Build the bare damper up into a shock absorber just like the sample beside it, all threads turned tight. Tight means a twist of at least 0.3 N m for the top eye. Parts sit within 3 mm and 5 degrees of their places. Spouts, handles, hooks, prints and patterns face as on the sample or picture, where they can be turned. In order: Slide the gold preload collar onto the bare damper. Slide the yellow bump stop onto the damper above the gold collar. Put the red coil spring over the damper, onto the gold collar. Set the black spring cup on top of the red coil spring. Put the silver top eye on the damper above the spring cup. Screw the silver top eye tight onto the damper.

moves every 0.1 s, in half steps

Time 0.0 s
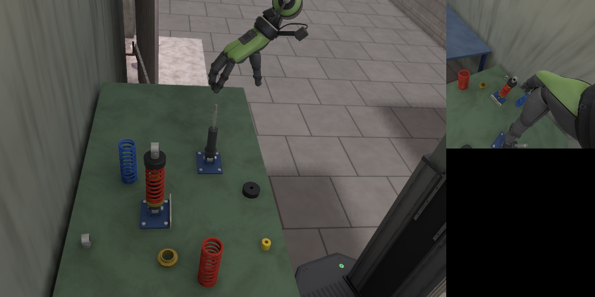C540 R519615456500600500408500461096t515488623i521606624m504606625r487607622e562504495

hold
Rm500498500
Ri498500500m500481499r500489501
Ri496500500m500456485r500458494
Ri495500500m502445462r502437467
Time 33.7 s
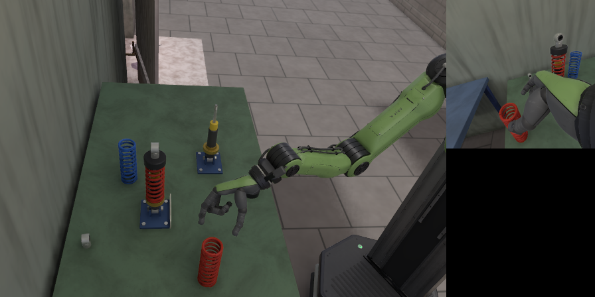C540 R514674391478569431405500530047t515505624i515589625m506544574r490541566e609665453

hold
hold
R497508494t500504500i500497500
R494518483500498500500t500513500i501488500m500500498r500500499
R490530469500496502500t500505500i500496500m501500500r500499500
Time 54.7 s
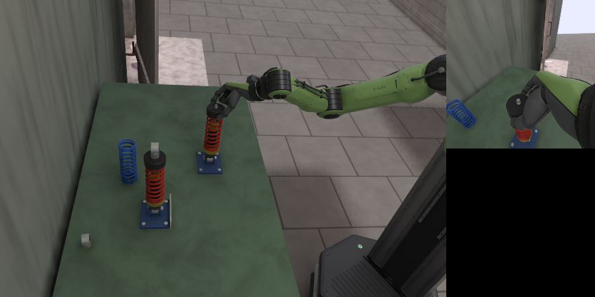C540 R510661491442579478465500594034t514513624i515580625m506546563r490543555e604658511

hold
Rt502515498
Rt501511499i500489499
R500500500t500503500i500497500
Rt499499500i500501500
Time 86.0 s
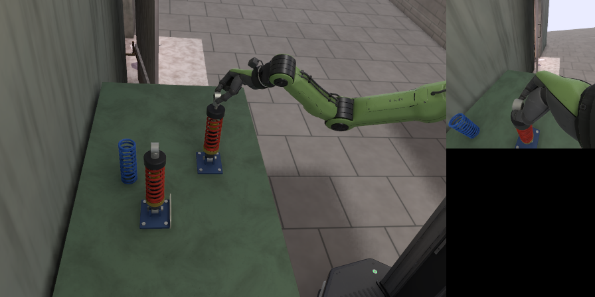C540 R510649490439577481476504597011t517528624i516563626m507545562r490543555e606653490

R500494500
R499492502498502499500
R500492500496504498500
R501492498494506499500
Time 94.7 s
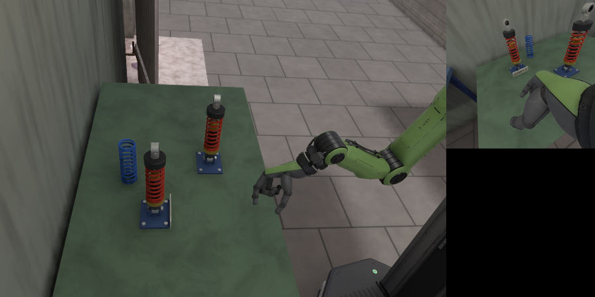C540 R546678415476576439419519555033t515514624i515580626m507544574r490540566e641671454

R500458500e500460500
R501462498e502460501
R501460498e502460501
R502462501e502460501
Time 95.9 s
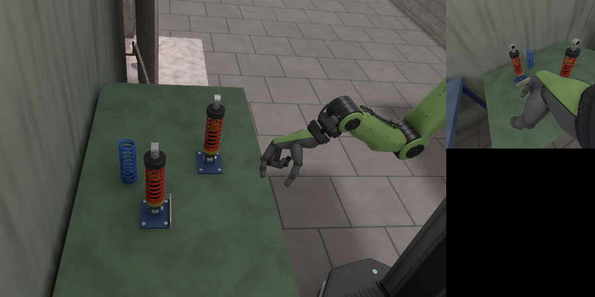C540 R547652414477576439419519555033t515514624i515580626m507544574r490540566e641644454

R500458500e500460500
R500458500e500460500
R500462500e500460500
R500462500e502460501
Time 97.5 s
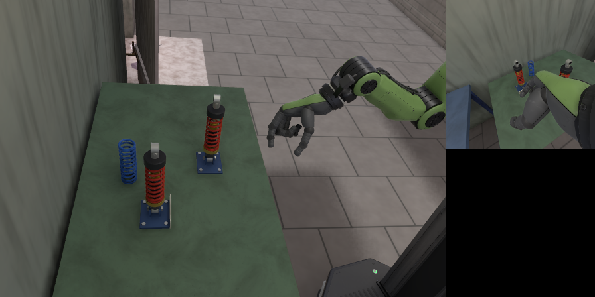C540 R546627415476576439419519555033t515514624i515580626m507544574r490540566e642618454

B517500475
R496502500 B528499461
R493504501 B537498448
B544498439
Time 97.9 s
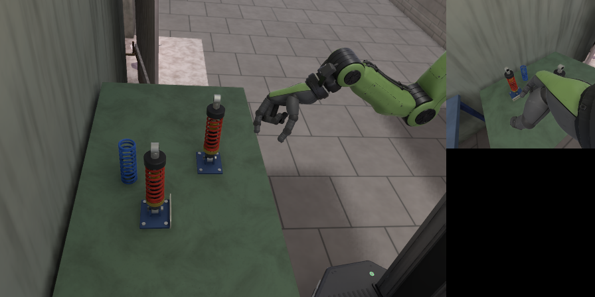C540 R539627425471576442424519562033t515514624i515580626m507544574r490540566e635618457

R497502501 B549497433
B552497428
B553496426
B552496428
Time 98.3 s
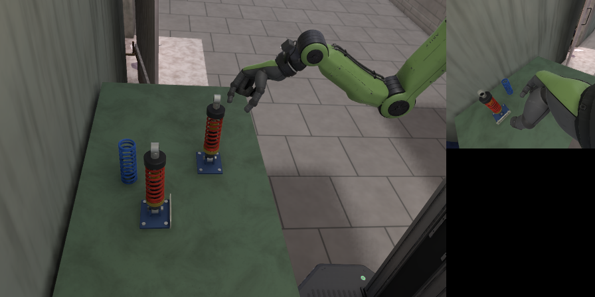C540 R520627458458576450441519578033t515514624i515580626m507544574r490540566e623618465

B548497435
B542498444
B534498453
B526499464
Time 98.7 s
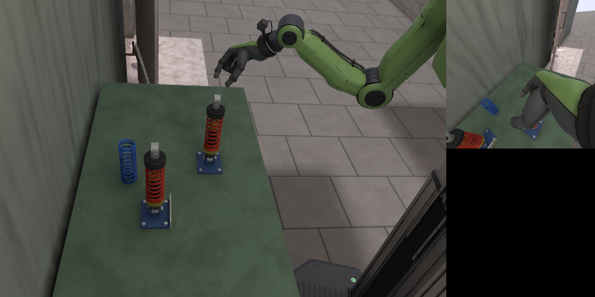C540 R510628485450576458456519588033t515514624i515580626m507544574r490540566e614618473

B516499479
R502496498
R502496496
hold
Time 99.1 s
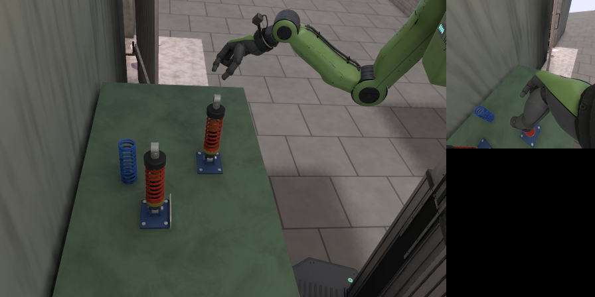C540 R509627491449576460459519589033t515514624i515580626m507544574r490540566e611618475

hold
R498502502
hold
hold
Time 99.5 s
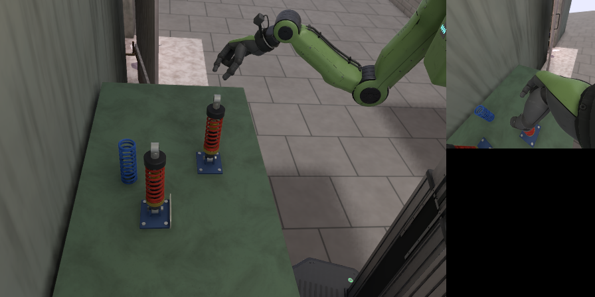C540 R509628491448576460459519589033t515514624i515580626m507544574r490540566e612618475

hold
hold
E508502
E531507
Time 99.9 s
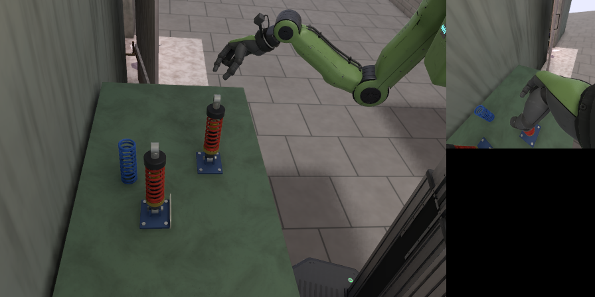C540 R510627491448576460459519589033t515514624i515580626m507544574r490540566e612618475

E563513
E596520
E623525
E639528
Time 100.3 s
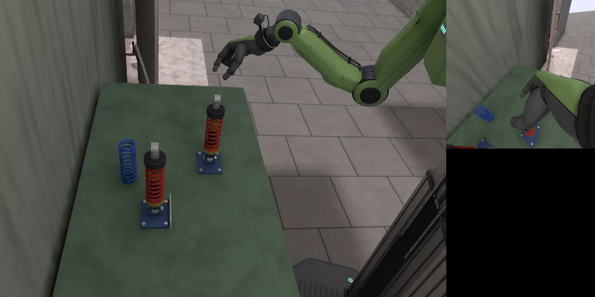C540 R510627491448576460459519589033t515514624i515580626m507544574r490540566e612618475

E643529
E633527
E611523
E579517
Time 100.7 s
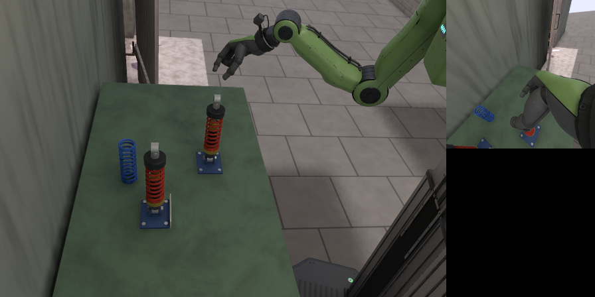C540 R510627491448576460459519589033t515514624i515580626m507544574r490540566e612618475

hold
hold
hold
hold
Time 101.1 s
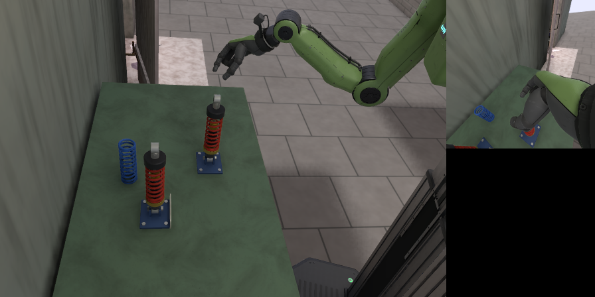C540 R510627491448576460459519589033t515514624i515580626m507544574r490540566e612618475

hold
hold
hold
R499500498505494497500
R498500497512486493500
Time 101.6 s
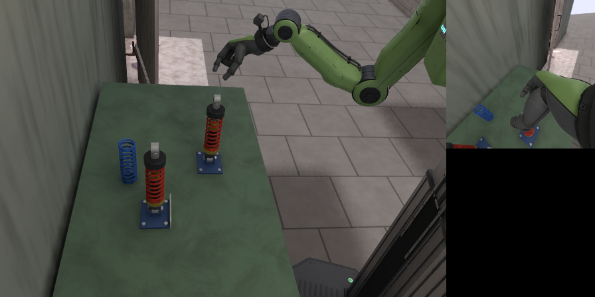C540 R510627491451578461456517588033t515514624i515580626m507544574r490540566e611618475

R496502493521474488500
R494506490528460481500
R492508486537448476500
R491512484539438472500
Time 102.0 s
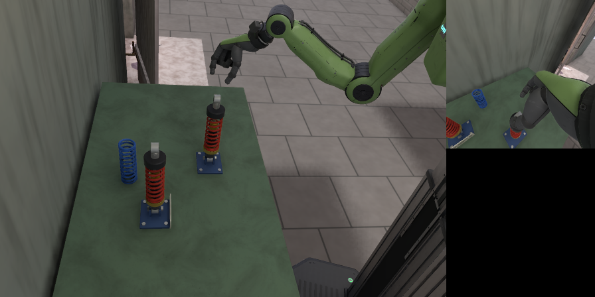C540 R509629489471590467436508576033t515514624i515580626m507544574r490540566e606616475

R493514483541434471500
R494516485538430471500
R495516484537430472500
R495516484533428474500
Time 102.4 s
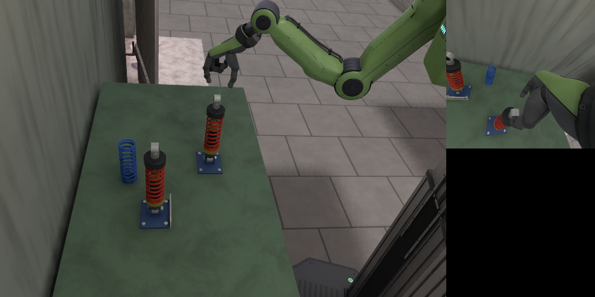C540 R509633486507599492405510531033t515514624i515580626m507544574r490540566e596612472

R496516486530428473500
R497514488527426475500
R497514488525424476500
R498514489524422477500
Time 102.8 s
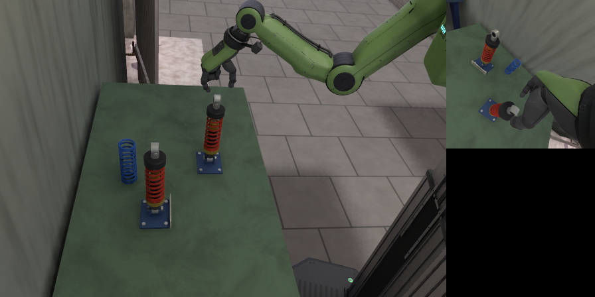C540 R509636485522596517404524486033t515514624i515580626m507544574r490540566e588608470

R501512490521422476500
R502512492517422478500
R500514493516422479500
R501514495513420479500
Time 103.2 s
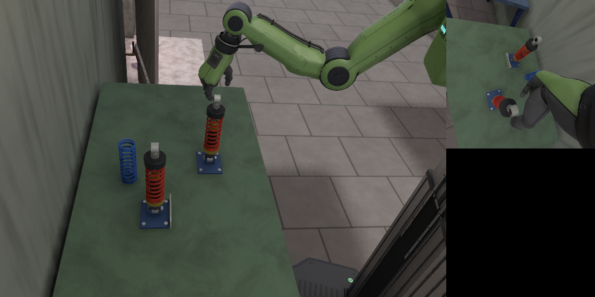C540 R509639484517587546438546436033t515514624i515580626m507544574r490540566e582604468

R502514496510420478500
R503514498507422480500
R504514500503428482500
R505510501501440486500
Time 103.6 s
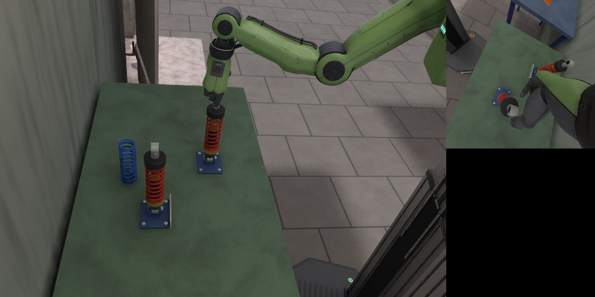C540 R509642485501584555488555417033t515514624i515580626m507544574r490540566e578600468

R505508501501458490500
R503504501499474494500
hold
R500500500
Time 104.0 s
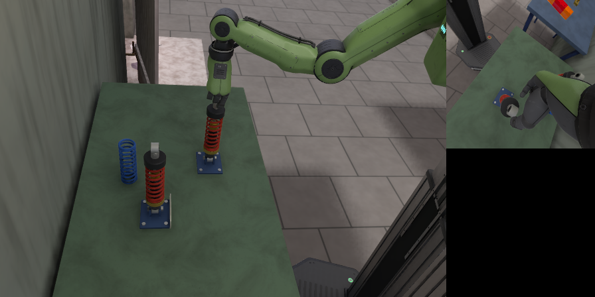C540 R510643485495584554504555416033t515514624i515580626m507544574r490540566e577599468

R500500500500500500500
hold
R501502502t500504500i500496500
R500508504
R500514507502502499500t500509499i500492499m500500498r500500498
R496522514t500501500i500498500m499500500r500500501
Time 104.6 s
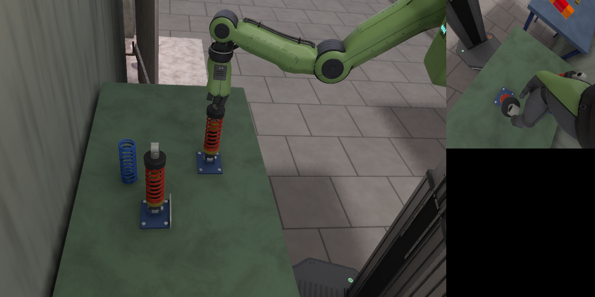C540 R510645486496584555504555417026t515519624i515575625m507544573r490540565e577599468

R497526518502502499500t500506499i500493499m500500499r500500499
R498524517t500502500i500496500m500500501r500500501
R498516513503500501500i500496500m500500501
Rt500502501i500497501
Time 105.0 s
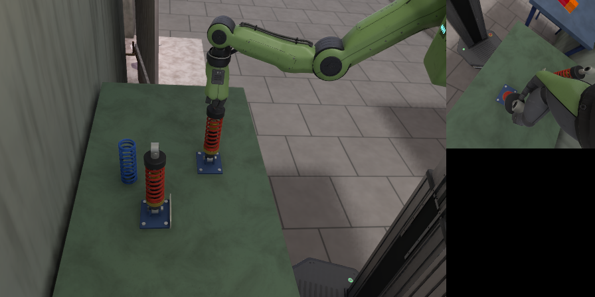C540 R509650489497583556503556417019t515523624i515570625m506544573r490540566e576599470

R500502500500500500500i500496500
Rt500503501i500495500
Rt500504500i500494500
Rt500505500i499500500
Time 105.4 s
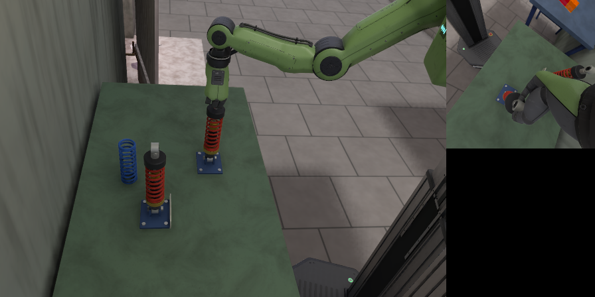C540 R509650489497583556503556418015t515525625i515567626m506544574r490540566e576599470

Rt500505500i500501500
Rt500504499i501493498
Rt500508498i502487497m500500498r500500498
Rt501513496i502482495m500500497r500500497
Rt501514496m500500497r500500497
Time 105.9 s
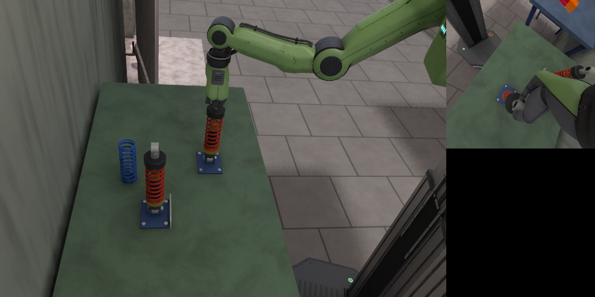C540 R509650489497583556503556417011t515527625i516564625m506544573r490540565e576599470

R499500503500496500500t501515496m500500497r500500497
R502500503501480502500i502486496m500500497r500500497
R504500502499462503500m500500497r500500497
R505500504501458502500
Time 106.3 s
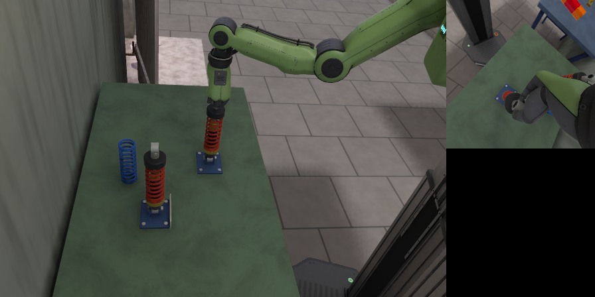C540 R509650489490583556511556418011t516527625i515563625m506544569r490540561e578600470

R505500504501472502500m500500497r500501497
R499502503500514500500
R494502501500560496500
R489502504501592495500t498515496m500500497r500501498
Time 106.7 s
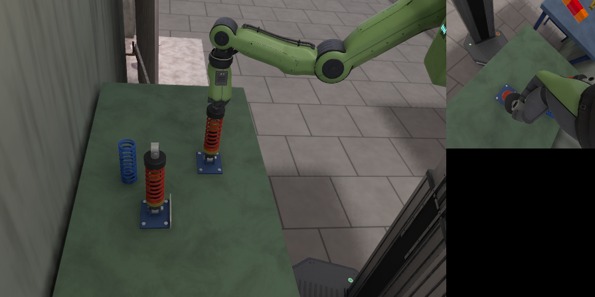C540 R509650489493583556508556418011t516527625i515563625m506544566r490541557e577599470

R485502506501610495500
R486502508504616495500
R487502510504618495500
R489502513505620497500
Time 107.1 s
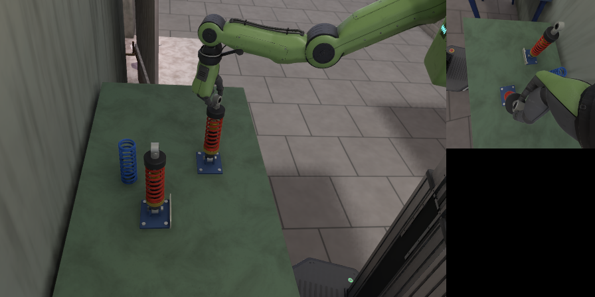C540 R508650489536581546453558434011t514527625i515563625m507544563r490542556e569591474

R493502516506620499500
R497502518506618499500t503516496i502487496m500501499r500501500
R501502518506618499500
R506502518504620500500
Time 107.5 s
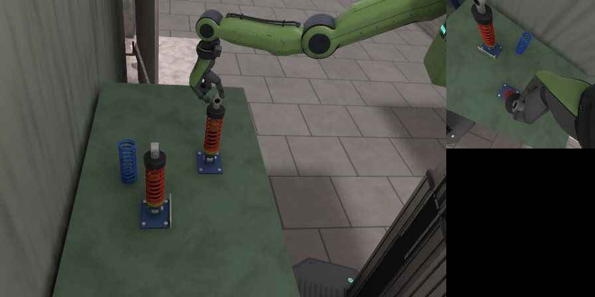C540 R507650490560580496421560506012t514527625i515563625m507545562r490543556e568588478

R509502516505620501500
R513500513505618501500
R515500510504618502500
R516502507504620502500
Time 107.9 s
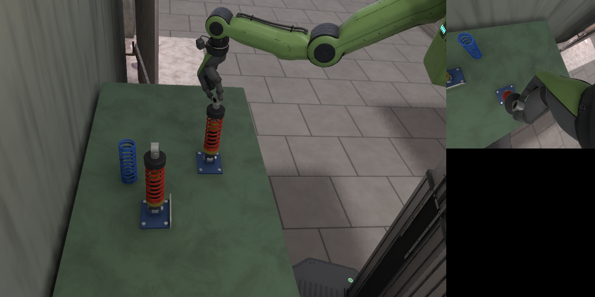C540 R508650491534582454455558568012t514527625i515563625m507545562r490543556e575596480

R516500504502616503500
R516500500502604503500
R512502497499586503500
R507500496498550501500
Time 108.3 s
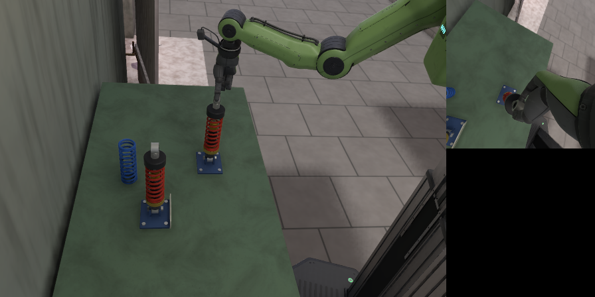C540 R509650492490583445514556582012t515527625i515562625m507545562r490543556e583603479

R502500496500518500500
hold
R501500497
Rt502512497i502491498
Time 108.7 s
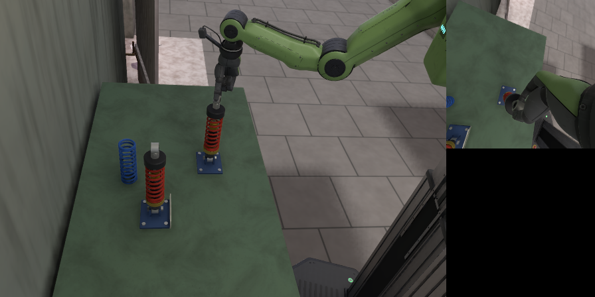C540 R509650492486583446520556580012t515527625i515562625m507545562r490543556e584603479

R501500497499496498500t500504499i500497499
R499500498499490498500t500499500i500501500
R495502499499462498500t499498500i499502500
R492502498498428497500t500497500i500503500
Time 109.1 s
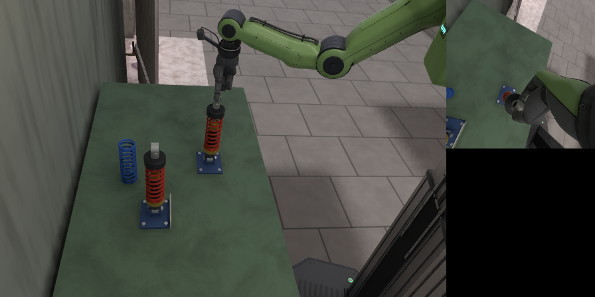C540 R509650492499583444504556583015t515525625i515564625m507545562r490543556e582602480

R488500495498406497500t500496500i500504500
R485500495497394495500t500493500i500510500m500499505r500498504
R486500492495390496500t500496500i500510500m500498507r500497506
R489500493496390498500i500506500m500498508r500498508
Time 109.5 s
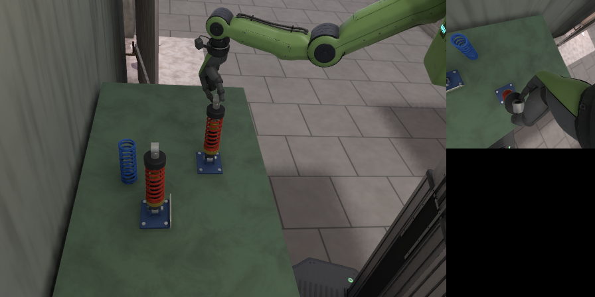C540 R508650491537581455453559566024t515519625i515573625m507544567r490541559e574595481

R492500491495388499500t500501499i500501500m500500506
R496500489496390500500i500498500m500501505r500500504
R497500488496390500500
R500500488496390500500
